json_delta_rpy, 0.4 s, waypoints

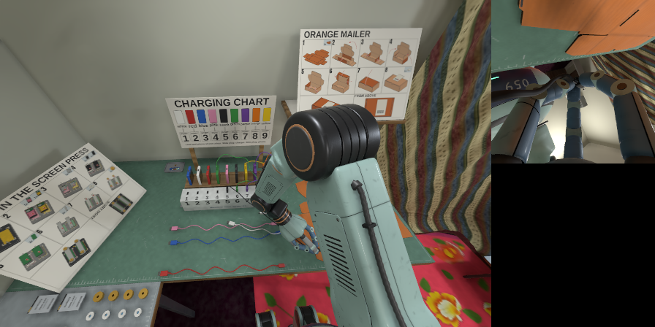R 243 -55 61, -51 -62 -59, 6 -72 69, 4, tips 0 -6 147, 15 8 146, -5 5 148. Base. Camera 55 200 695, 70 -8 -71, -12 -99 0

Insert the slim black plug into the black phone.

{"arm": {"position": {"x": 11.7, "y": 33.7, "z": -0.1}, "rotation": {"roll": 15.8, "pitch": 3.4, "yaw": 1.8}, "grip": 0.00, "thumb": {"thumb_x": 0.0, "thumb_y": 12.1, "thumb_z": -6.1}, "index": {"index_x": -12.1, "index_y": -7.0, "index_z": -6.0}, "middle": {"middle_x": 16.1, "middle_y": -11.0, "middle_z": -11.0}}, "base": {"forward": 0.1, "left": 0.0, "turn_left": 0.0}}
